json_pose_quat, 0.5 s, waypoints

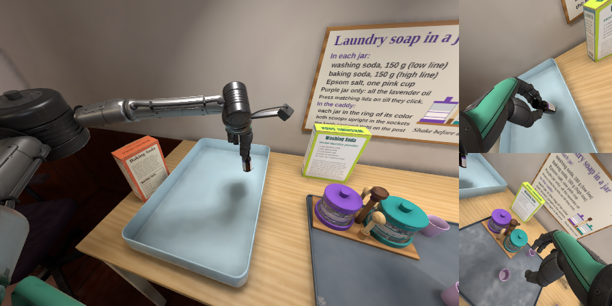R 398 -391 292, 0 0 -100, 97 26 0, 48, tips 15 15 124, 24 78 126, 6 78 125, -10 40 66, -22 39 59. L 546 120 207, -1 -1 -100, -98 -21 2, 10, tips 15 -33 124, 25 -62 125, 6 -55 125, -10 -43 56, -22 -42 51. Base. Head 18 29. Camera 142 28 511, 76 27 -59, 31 -95 -4
{"right": {"position": [0.398, -0.391, 0.292], "rotation": [0.000, 0.608, 0.794, -0.002], "gripper": 0.048, "thumb": [0.015, 0.015, 0.124], "index": [0.024, 0.078, 0.126], "middle": [0.006, 0.078, 0.125], "ring": [-0.010, 0.040, 0.066], "little": [-0.022, 0.039, 0.059]}, "left": {"position": [0.546, 0.120, 0.207], "rotation": [0.010, 0.779, -0.627, -0.002], "gripper": 0.010, "thumb": [0.015, -0.033, 0.124], "index": [0.025, -0.062, 0.125], "middle": [0.006, -0.055, 0.125], "ring": [-0.010, -0.043, 0.056], "little": [-0.022, -0.042, 0.051]}, "base": [0.000, 0.000, 0.000], "head": [0.314, 0.507]}

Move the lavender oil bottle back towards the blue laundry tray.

{"right": {"little": [-0.022, 0.039, 0.060]}, "left": {"position": [0.578, 0.253, 0.207], "rotation": [0.008, 0.877, -0.480, -0.005], "gripper": 0.000, "thumb": [0.020, -0.060, 0.113], "index": [0.020, -0.040, 0.115], "middle": [0.006, -0.049, 0.122]}, "head": [0.312, 0.508]}
